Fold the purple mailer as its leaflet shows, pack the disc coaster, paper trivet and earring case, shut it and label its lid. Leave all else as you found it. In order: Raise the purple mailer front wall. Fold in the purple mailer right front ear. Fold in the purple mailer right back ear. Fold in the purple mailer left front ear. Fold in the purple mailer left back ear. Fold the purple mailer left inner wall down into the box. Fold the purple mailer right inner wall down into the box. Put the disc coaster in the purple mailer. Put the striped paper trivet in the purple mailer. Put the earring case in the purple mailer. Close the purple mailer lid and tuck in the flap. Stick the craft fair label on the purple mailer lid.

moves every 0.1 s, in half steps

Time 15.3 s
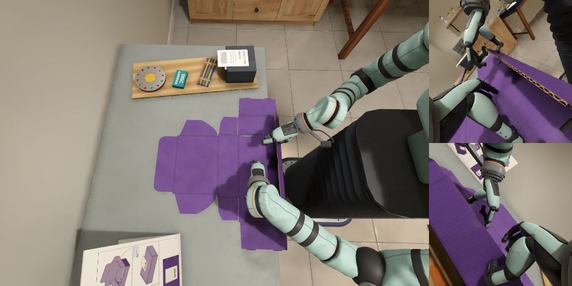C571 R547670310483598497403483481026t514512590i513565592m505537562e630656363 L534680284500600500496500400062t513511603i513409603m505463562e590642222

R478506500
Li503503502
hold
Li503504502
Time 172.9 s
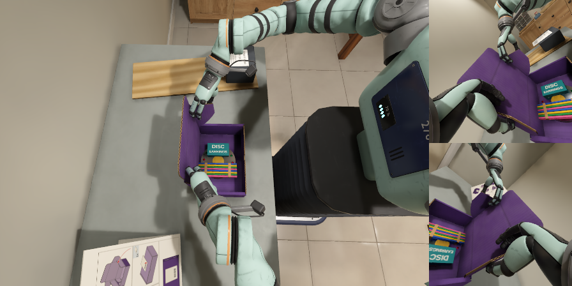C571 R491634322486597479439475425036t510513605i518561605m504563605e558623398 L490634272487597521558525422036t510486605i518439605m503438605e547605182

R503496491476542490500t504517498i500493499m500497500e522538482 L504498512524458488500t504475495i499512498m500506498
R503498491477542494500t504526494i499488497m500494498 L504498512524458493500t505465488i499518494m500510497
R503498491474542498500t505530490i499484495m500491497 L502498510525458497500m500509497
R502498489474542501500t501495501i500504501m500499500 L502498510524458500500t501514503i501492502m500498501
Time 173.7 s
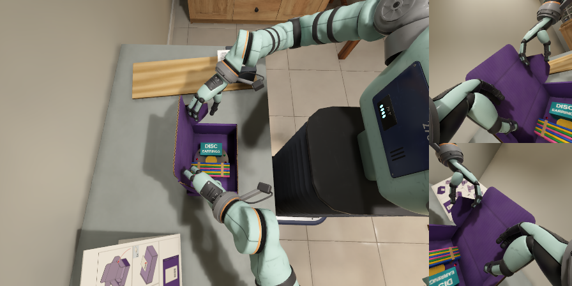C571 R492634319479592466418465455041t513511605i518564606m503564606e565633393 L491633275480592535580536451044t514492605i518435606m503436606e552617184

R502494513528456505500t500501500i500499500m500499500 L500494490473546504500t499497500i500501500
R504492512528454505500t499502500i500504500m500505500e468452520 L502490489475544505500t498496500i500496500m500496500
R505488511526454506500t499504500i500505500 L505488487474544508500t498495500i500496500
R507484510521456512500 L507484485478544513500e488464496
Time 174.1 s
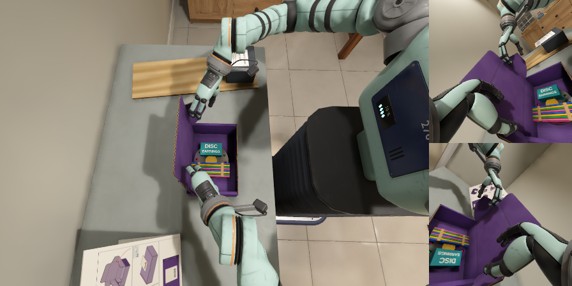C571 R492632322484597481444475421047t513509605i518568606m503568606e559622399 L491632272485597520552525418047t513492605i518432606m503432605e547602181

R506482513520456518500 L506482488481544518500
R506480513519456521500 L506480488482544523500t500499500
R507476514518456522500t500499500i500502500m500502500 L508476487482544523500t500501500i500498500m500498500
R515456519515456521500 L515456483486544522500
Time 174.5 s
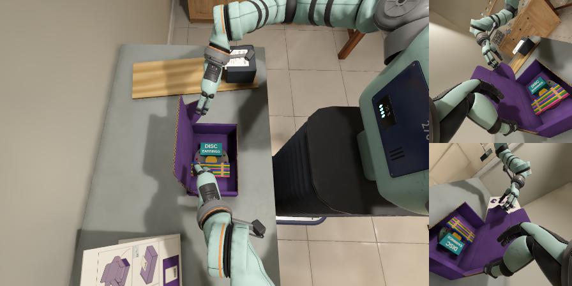C571 R493628326474596487478481404048t513509605i518570606m503570606e556616401 L492627268474596514518519403049t513491605i518430606m503430605e546597180

R523436518511464519500t500503500i500498500m500496500 L525442480488542518500t500498500i500502500m500502500
R513440508506496505500t500504499m500497499 L548480481480528499500t500493500i500505500
R498456497500530490500t501518497i500489498m500493498e481470501 L565530489471512479500t500498500i500502500m500502500
R490464492497546485500t500502500i500497500m500498500e478472496 L567554495469506470500t501492499i500505499m500503499
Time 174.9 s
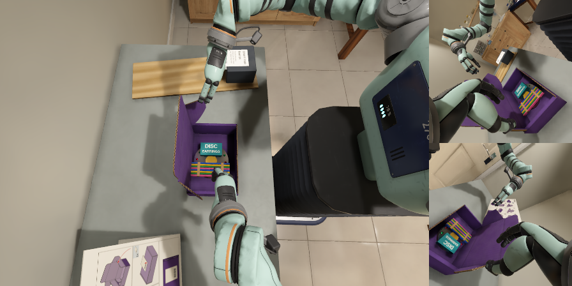C571 R494616327472596492474484405033t513518604i518563605m503565604e553608404 L503627265480598502500502400042t513488605i518433606m503432605e546590178

R489464491497548485500t500511499i500492499m500495500e475464495 L559560498469504470500t500501500i500499500m500500499
R490462492497548482500t499494501i500503501m500501501e474458494 L547564504479502480500t500502500m500499500
R492462491497548482500i500503500 L534566513492502491500
R493464490497548485500 L521570520m500500501
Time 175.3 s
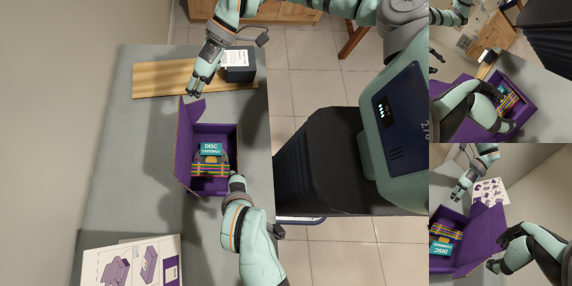C571 R492609325484599498439489421037t512515604i518565605m503565605e548598403 L512643266492599490498490401044t513488605i518433606m503432605e543593181

R492464491497548485500 L509568520499500498500
R492464491499546484500 L505540514
R490464490499546484500
R488470486497548485500 L503498501
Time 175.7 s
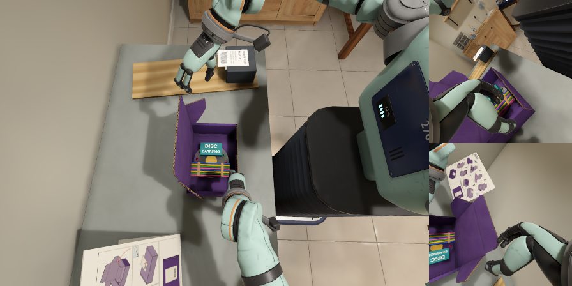C571 R489602323496600501414497449039t512514605i518566605m503566605e541586399 L513650268493599490498489401044t513489605i518432606m503433606e543600184

R487478478498548490500
R484488467498550494500
R481496459499550498500
R478502454498550501500e464476435
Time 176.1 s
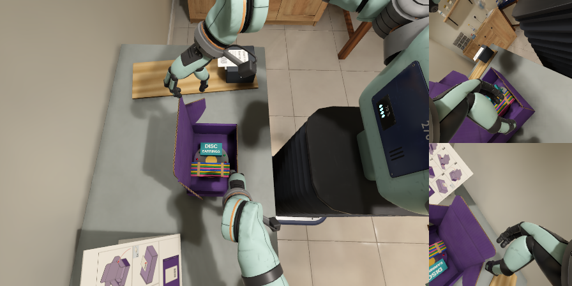C571 R486601317501600500402501480039t512514605i518566605m503566605e534576389 L513650268493599490498489401044t513489605i518432606m503433606e543600184

R479504456499546503500e468480432
R491502472501528502500
R499498491
hold
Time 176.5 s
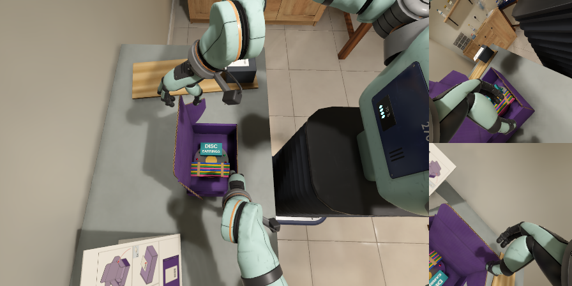C571 R482601310500600501400500502039t512514605i518566605m503566605e530573380 L513650268493599490498490401044t513489605i518432606m503433606e543600184

R505498504498500501500
hold
hold
R494512499t500502500i500497500m500497500 L492514498506500501500t500497500i500503500m500503500
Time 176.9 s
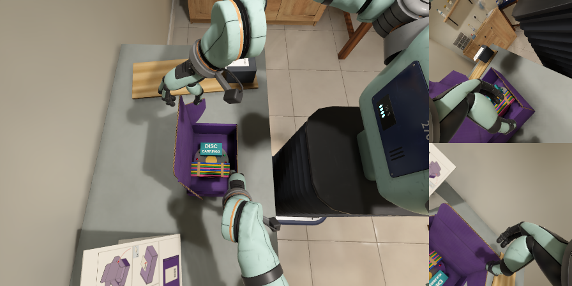C571 R482602311500600500400500502039t512514605i518566605m503566605e530573380 L513651268493599490498490401043t513489605i518432606m503433606e543600184

R489526498t501504500i500498500m500498500 L482530498510500500500t500498500i500502500m500501500
R489530498t501509499i500495500m500497499 L478536500510500500500t500493499i500504499m500503499
R488530501t500501500i500499500m500499500 L480536499510498500500t500496500i500504500m500505500
R488530501 L486536500508498502500t500491500i500509500m500510500
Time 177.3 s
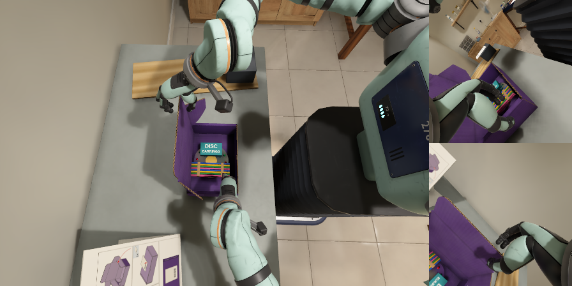C571 R479609310500600500400500502031t513519604i518562605m503563605e529578379 L508660268494600498498498400033t513483604i518437605m503437605e545606184

R490528500t500501500i500498500m500498500 L493536500506500501500t500490500i500511500m500512500
R496516501t500504500i500495500m500495500 L498538501t500498500i500502500m500501500
Rm500495500 L501534502t500494499i500504499m500502499
Rt500504500i500495500m500495500 L503520501t500498500i500504500m500503500
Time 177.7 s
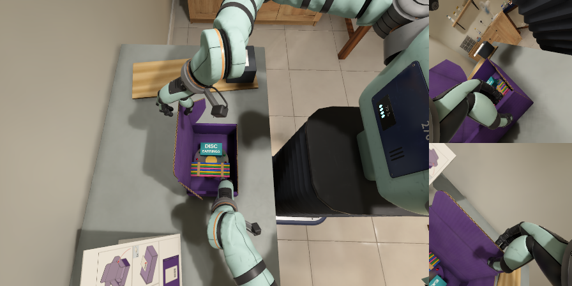C571 R478613310500600500400500502024t513521604i518558605m503558605e529581379 L507668268493600500498500400019t513476604i518445605m503444605e547612186

Rt500504500i500495500m500495500 L503504501t500497500m500505500
Rt500504500i500495500m500495500 Li500501500m500501500
Ri500495500m500495500 Lt500496499i500502499m500501499
Rt500504500i500495500m500495500 Lt500499500i500502500m500502500
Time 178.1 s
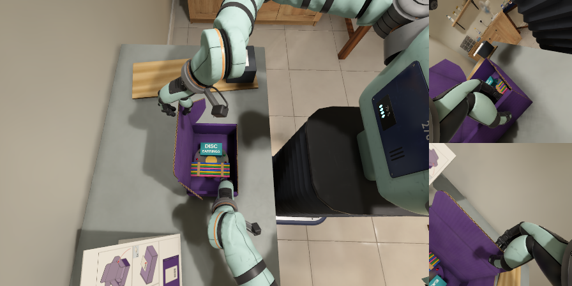C571 R478613310500600500400500502014t513525604i518552605m504552605e529581379 L507668268493600500498500400013t513473604i518448605m503447605e547612186

Rt500504500i500495500m500495500 Lt500497500i500503500m500504500
Rt500504500i500495500m500495500 Li500503501m500504501
Rt499504500i500495500m500495500 Lt500497500i500504500m500505500
Rt499504500i500494500m500495500 Lt500497500i500505500m500503500
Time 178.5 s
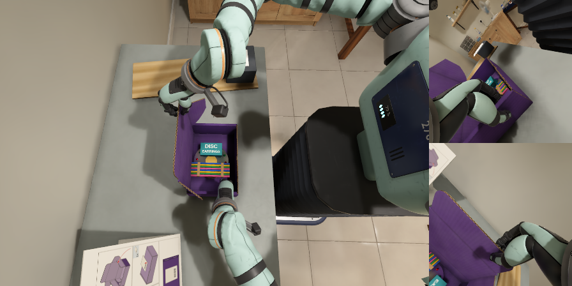C571 R478613310500600500400500502004t513530605i518546606m504546606e529581379 L507668268493600500498500400008t513472604i518451606m503451606e547612186

Rt500504500i500495500m500495500 Lt500499500i500502499m500501499
Rt500505500 Lt500495499i500503499m500502499
Rt500503499i500497499m500499499 Lt501491497i499506497m500503498
Rt501508497i499495498m500498498 Lt501490496m500504498
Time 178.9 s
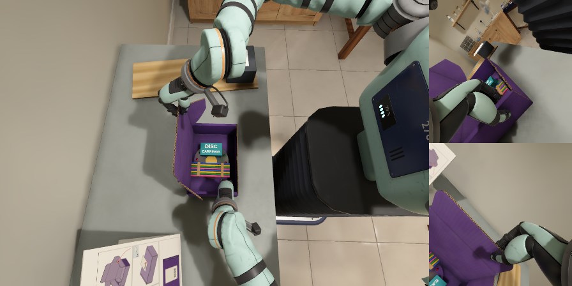C571 R478613310500600500400500502000t513531605i518543606m503544606e529581379 L507668268493600500498500400006t513470604i518452605m503452605e547612186

Rt501511495i499493496m500497497 Lt501489496i499508497m500505498
Ri499493497m500497498 Lt501490497i500507498
Rt501511496i500492497m500496498
hold
Ri499492497
hold
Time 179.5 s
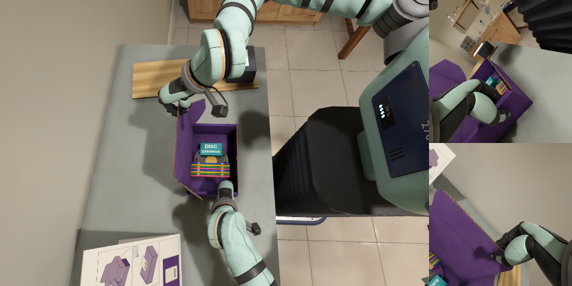C571 R478613310500600500400500502000t513532604i518543605m503544605e529581379 L507668268493600500498500400005t513470604i518453605m503452605e547612186

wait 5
R504496502 L504496502
hold
hold
hold
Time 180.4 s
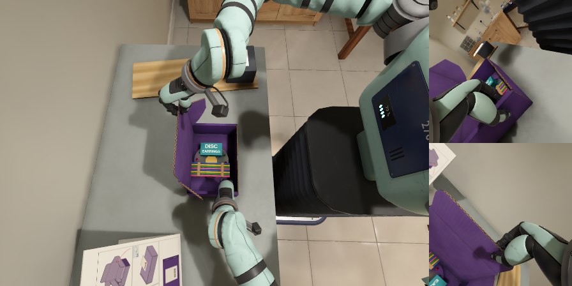C571 R478613310500600500400500502000t513532604i517543605m503544605e529581379 L507668268493600500498500400005t513470604i518453605m503452605e547612186

R514498503500500522500
R527500501501500543500
R533502502501500550500
R531506503501500550500
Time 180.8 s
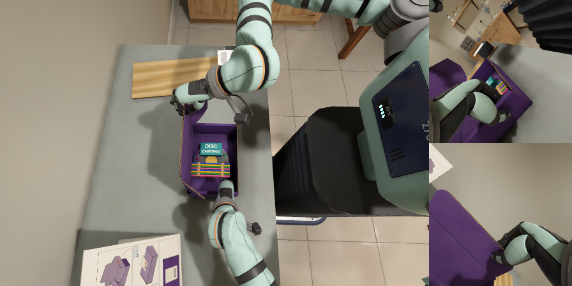C571 R482613310469595501405469502000t513532604i517543606m503544605e531585383 L507668268493600500498500400005t513470604i518453605m503452605e547612186

R530510501501500550500
R527514501501500550500
R524520500501500550500
R524524500501500550500
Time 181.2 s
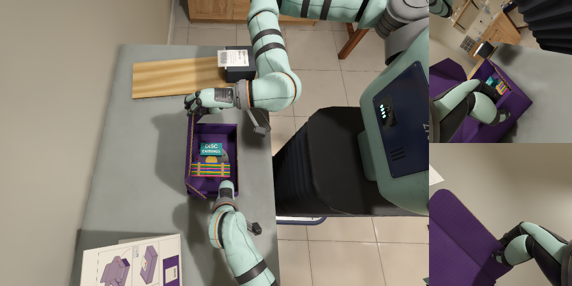C571 R487614310435576501424435502000t513534603i517545606m503545605e534595384 L507668268493600500498500400005t513470604i518453605m503452605e547612186

R523528501501500550500t500508497m501495498
R518532502501500550500t501509497e511542495
R517542500502500545500e509540492
R516550501502500538500e512544489
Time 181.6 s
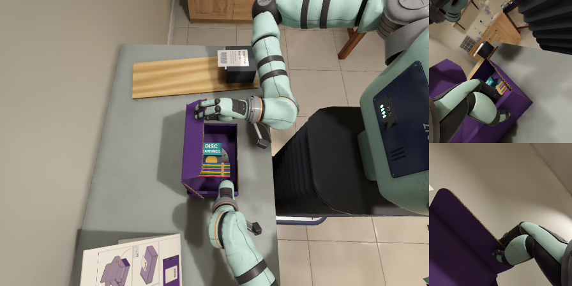C571 R491620310413549502451413501000t513535603i518546606m503546606e536605383 L507668268493600500498500400005t513470604i518453605m503452605e547612186

R508558502500498524500e512538489
R498560501501498512500e509528489
R490554502501500504500e504520488
R484544501t501508497i500492497m500494497
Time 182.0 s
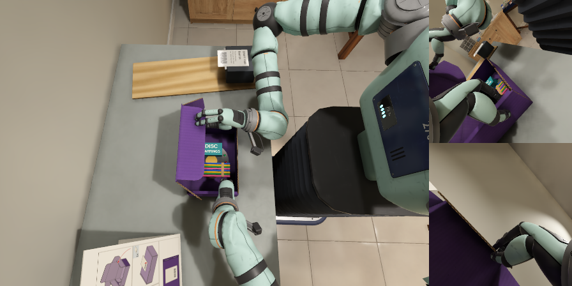C571 R490630310408538502462408501007t513530605i518548607m503551607e538612381 L507668268493600500498500400005t513470604i518453605m503452605e547612186

R491524501t500505499i500495499m500495499
R504500502t500503499i500497499m500495499
R508488502t500503499i499497499m500495498
R508484502m500495498
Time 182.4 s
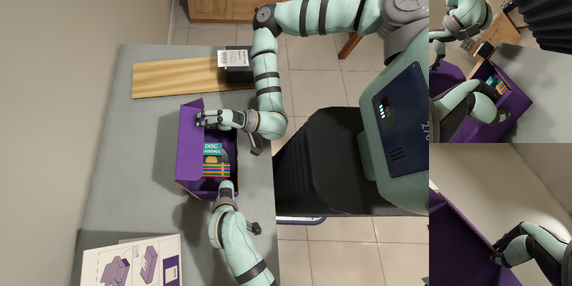C571 R490630310408540502460408501008t513529605i518549607m503550607e538612381 L507668268493600500498500400005t513470604i518453605m503452605e547612186

R508482502t500503499m500497498
R507480503t500499499i500503499m501502499
R504478502501500497500t500491500i500513498m501509499
R503478501t500484500i500519495m500514499
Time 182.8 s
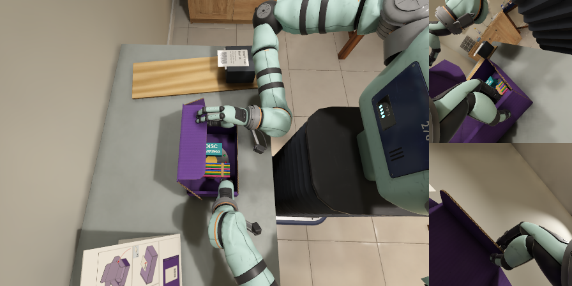C571 R491625310409541501459409501017t513525604i518555606m504555606e538611382 L507668268493600500498500400005t513470604i518453605m503452605e547612186

R500478500501500497500i500520494m500512499e493484500
R500476500t500493500i500510499m500509500e493482500
R501474502501500497500i500500502m500503500e496486501
R502476506t500498500i500497503m500502500e497488507 Lt500492497i499505498m501503499
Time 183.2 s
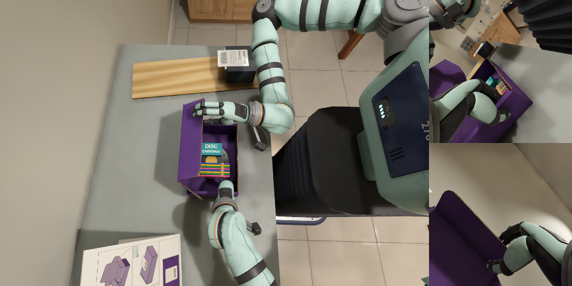C571 R491621310410543502457410500039t513515604i517568604m504565605e537608382 L507668268493600500498500400005t513470604i518453605m503452605e547612186

R502482528499500496500t500493500i500502502m500506500e504482524 Lt500497499i500502499m500501499
R503488549498502494500e512472545 Lt500501500i500499500m500499500
R503490564499500496500e520464557 Lt500501500i500499500
R505492570501500494500e526458562 Lt500502500i500498500m500498500
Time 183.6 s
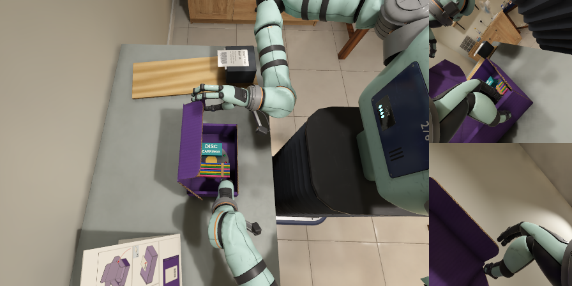C571 R491619321412547501453412501049t512509604i518570606m503570605e540602392 L507668268493600500498500400009t513472604i518451605m503451605e547612186

R504492573500502493500e531456562 Lt500502500i500498500m500497500
R502492569500500490500t500498500i500502500m500502500e534448559 L503492501i500498500
R493494553503492473500t500493500i500507500m500506500e529420553 L502468499t500507500i500492500m500492500
R487496538505486455500i500506500e528394544 L502440496t500512500i500487500m500488500
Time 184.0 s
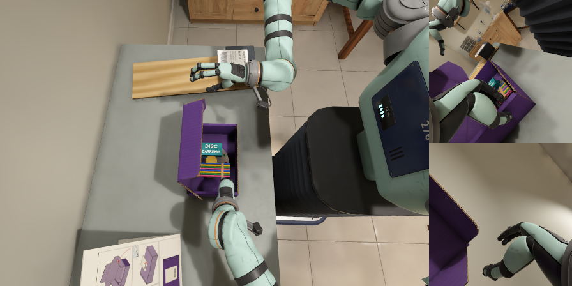C571 R491619335420560499440420497057t512505604i518574606m503574605e547588405 L507663268493600500498500400019t513477604i518446605m503445605e547611185

R485496530507484447500e533388538 L503430493t500517500i500483500m500484500
R486494529508482445500e539396529 L499426491t500501500i500499500m500499500
R488494528506482445500e541408520 L492426474t500501500i500499500m500499500e495478496
R488496525506480445500 L484426455t500504500i500496500m500496500e506454474
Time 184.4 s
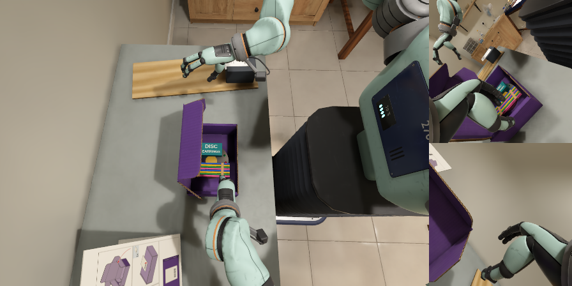C571 R488619341447585495416447486062t512502604i518576606m503577605e555566411 L506649265493600500498499400033t513484605i518439606m503438606e546603182

R492496520510474452500 L479424442t500512500i500487500m500487500
R497496514511466460500 L474426438503500501500t500513500i500487500m500487500
R502496510513458469500 L473436451512496504500
R506496508516452477500 L473450468522492507500
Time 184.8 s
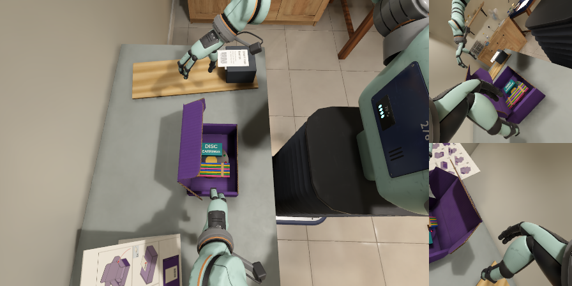C571 R488620345480598494413479456062t512502604i518576606m503577605e560554411 L499632253491599506500506400061t512497605i518424606m503424606e550592175

R509498506518450480500 L474468491532486512500
R508498504519450482500 L474482508543482516500
R507498503517450483500e479498483 L473488514549482517500
R508500497516448481500 L471488515550482519500
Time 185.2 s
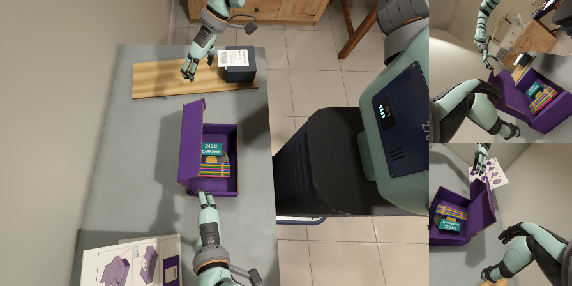C571 R490620346494600503434498425062t512502604i518576606m503577605e558547407 L493628255477591536510539408062t513498605i518424606m503423606e557599171

R509502496517446479500 L473488517550480519500
R507502493513448481500 L474490518550480519500
R505502489498464497500 L474490518550480519500
R505504489478482513500 L474490515549480517500
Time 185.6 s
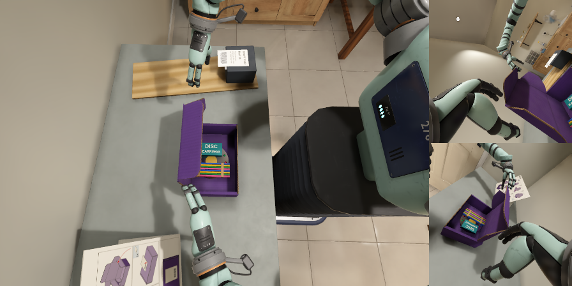C571 R490621344500600507460507408062t512502604i518576606m503577605e553553406 L486625259462571559514568428062t513498605i518424606m503423606e564618176

R505504489463492523500 L486494512532486512500
R500504490455498529500 L497498507512494506500
R496506488451502531500
R493510483450502533500e533610538
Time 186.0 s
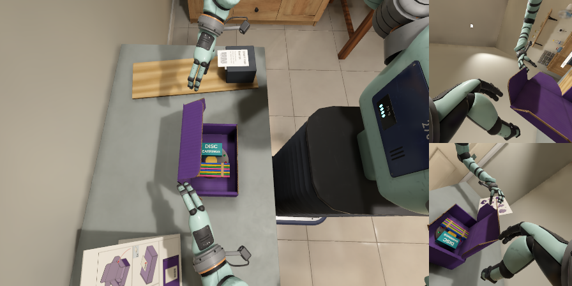C571 R489622340480595476466470411062t512502604i518576606m503577605e560566414 L484624261454560566514578439062t513498605i518424606m503423606e567627181

R490510478450502533500e530642525
R491510477450502533500e536670509
R492510479450502533500e540690484
R490512482451502531500e542694456
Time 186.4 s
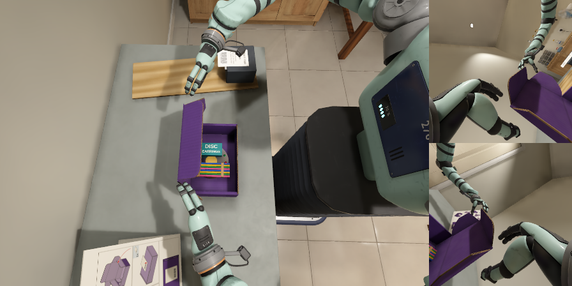C571 R486623334459572444478433429062t512502604i518576606m503577605e567601416 L484624261454560566514578439062t513498605i518424606m503423606e567628181

R494508492469504522500e529630458 L503496501
Re514552478
hold
hold
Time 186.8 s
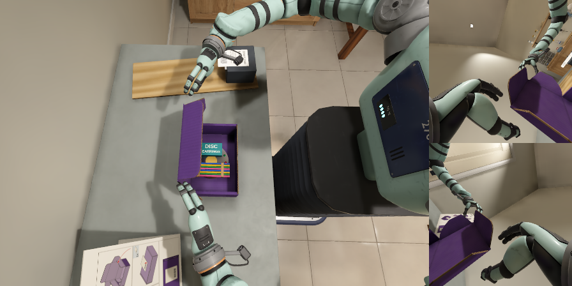C571 R485624333452560436484422439062t512502604i518576606m503577605e571617411 L484624261454560566514578439062t513498605i518424606m503423606e567627181

hold
hold
R502498499
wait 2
R501498477499502498500 L503498522
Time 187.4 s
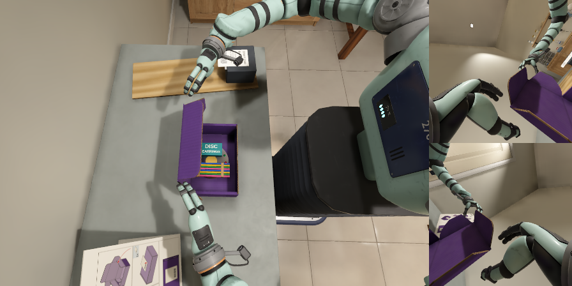C571 R485625333452560436484422439062t512502604i518576606m503577605e571617411 L484624261454560566514578439062t513498605i518424606m503423606e567628182

R502500454499504498500e484512484 L502500545501500497500
R506504452501504497500e485516481 L503504549
R508506455e489516484 L505506545499500498500
R513510459502502499500e491512487 L511510541499500498500
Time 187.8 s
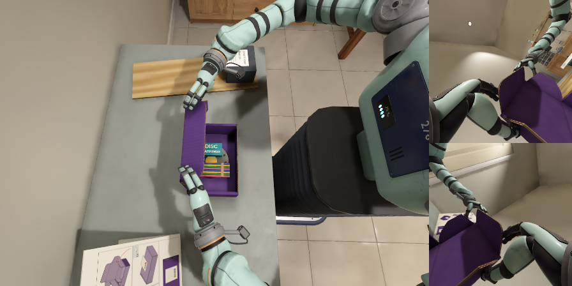C571 R486627322452561437481423440063t512501604i518576606m503577605e568620408 L484626272455561566515577439063t512499604i518424606m503423606e563627184

R519514465500500500500t501501500e498512490 L521514534
R533520477500492510500 L532520522500508507500t501499500
R542524490498482518500 L540524509503516518500t502498500
R545528498497476524500 L546526502504522524500
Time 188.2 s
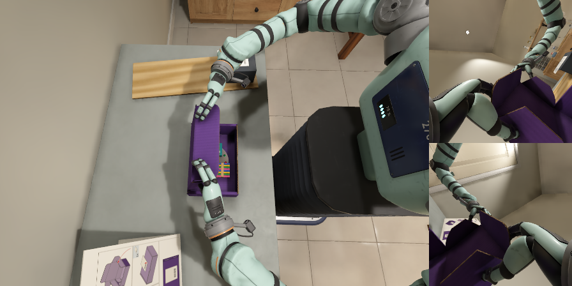C571 R493631318452556433493421439064t511501604i517578605m503577605e572627404 L492631276456557570504579438063t511499604i518423606m503423606e567633188

R545532498501472529500t503502501 L544530501501526526500t503498501
R543536499504468531500i501498500 L543534499499532530500
R542536500504464531500e512532468 L542536498496536532500t503498501
R538538498511464529500i501497500e498518477 L538538498491538533500t501498500
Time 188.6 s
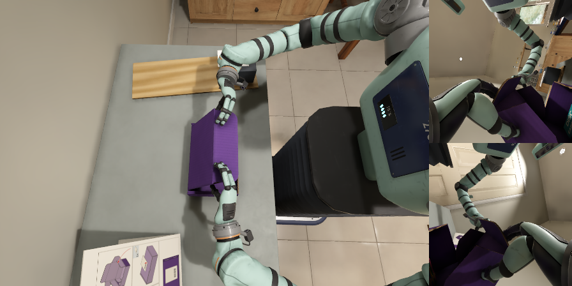C571 R502637318456548424522424439064t513501605i518579605m503577605e578637397 L500637275460549578475576439064t513499605i518422605m503423606e573641194

R533538499518464529500i500498500 L533538499486538532500t499493500i500505500m500502499
R529536499521464530500t499506500i500496501m500498500 L529536499482534530500
R528536498523466530500t499507500i500495501m500497500 L529536499477532530500t498493500m500502500
R526536499528470529500t498507500 L527534501474532533500t498493500i500505500m500503500
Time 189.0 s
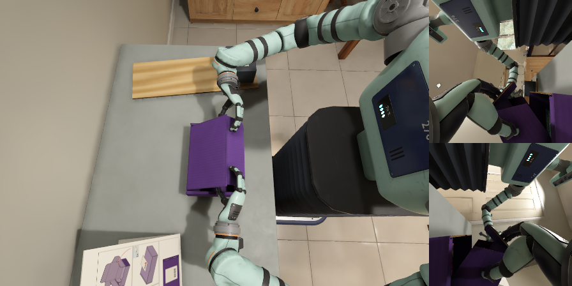C571 R509647317466552422556445438061t514503605i517576606m503576605e574636396 L508647275470552580440555441060t513497605i518425605m503425605e569639194

R524534500531474530500t498507500m500497500 L525534497473528531500t498492500
R522532507527478528500 L520532491475522527500e483480485
R519528516522486521500 L517528483479516522500m501503500
R513524525512492511500t499504500 L512524475488508514500t499496500m501502500
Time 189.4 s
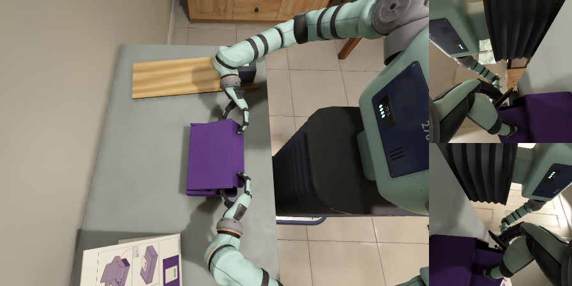C571 R513654319465559427572467439057t512505605i518575606m503575605e573633399 L512654273470559575425534444054t512494605i518427605m503427605e567636191

R507524531505496504500t500501500 L506524469t499498500m500502500
R503528522t501500500i500498500m500498500 L504528478t501499500m500502500
R504526509t501494500i500503499m500503500 L503526491t501506500i500495500m500495500
R502496503t500495500i500504499m500504500 L502496496i500494500
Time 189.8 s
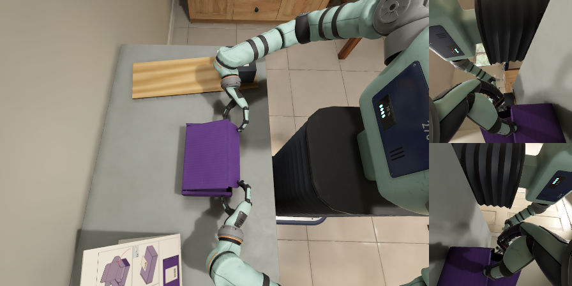C571 R514660324466560428573469439057t513505605i518575605m503575605e575634399 L513660268470560574423531444056t512494605i518425605m503426605e569636190

R501462502 L502462496i500496500m500495500
R501448502i500501500m500502500 L501446497m500498500
R501446504t500497500i500502500m501504500 L501446497t500504500i500498500m500497500
R500450507t500491500i500508501m501510500 L500450493t500509500i500493500m500493500
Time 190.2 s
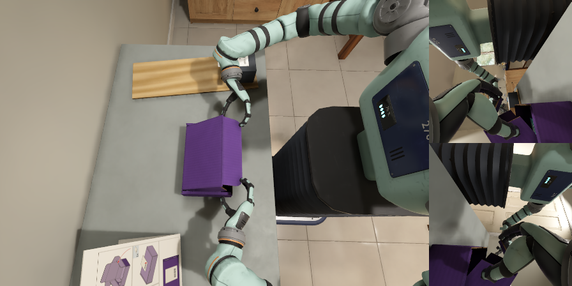C571 R514649325466561428573469439066t513501605i518579605m503580605e574630402 L512649267470560574423531444065t512499605i518422605m503421605e568633187

R500456510m501511499 L498456490t500509500i500492500m500492500
R497460514m500506500 L496460488
R499462516500502500500t500498500m499500500 L497464485499500498500
R500464517506508498500 L500464483494494499500
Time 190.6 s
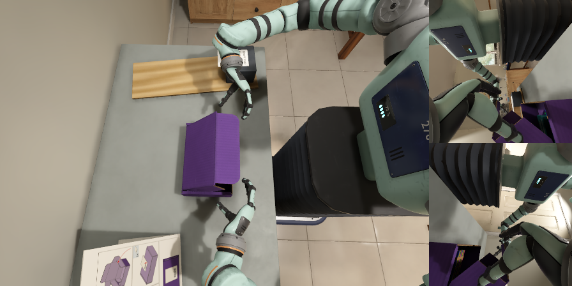C571 R513641328465561429572470438079t512493604i518584606m503587605e573626406 L511641264470561573424531443080t512507604i518414605m503414605e566629183

R502464520512514496500m500498500 L502466479489484498500
R505466525520524494500e515456539 L503466473479474495500
R507468527526534492500e519442545 L507468471473466492500
R508470529529538492500 L507468471471464493500
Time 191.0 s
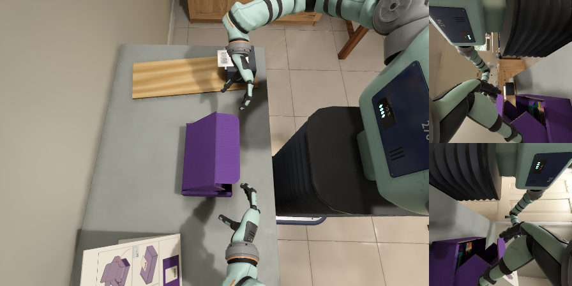C571 R513635335455574450555479419079t512493604i518584606m504586605e576616414 L511635258459574553440522423080t512507604i518414605m503414605e569620175

R507472527529534492500 L505470472471466493500
R504482517517520496500 L503482483482480495500
R501492504 L501494494494494499500
hold
